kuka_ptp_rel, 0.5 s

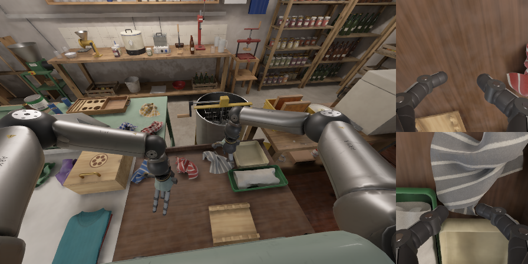R joints 80 36 -102 84 -72 -7 132, 554 -227 101, 0 -1 -100, 99 11 0, 34, tips 0 -26 145, 23 103 129, 0 25 147, -23 103 129. L joints 89 26 -114 119 -69 -13 -19, 386 102 132, 0 0 -100, 94 -35 0, 36, tips 0 28 145, 23 -102 130, 0 -26 146, -23 -102 130. Torso joints 851. Base. Camera 136 -9 778, 68 -8 -73, -11 -99 0

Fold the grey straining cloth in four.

R: PTP_REL {A1 -1.03, A2 -4.11, A3 1.70, A4 1.55, A5 -2.00, A6 -1.76, A7 7.71}
R: GRIP(33.8)
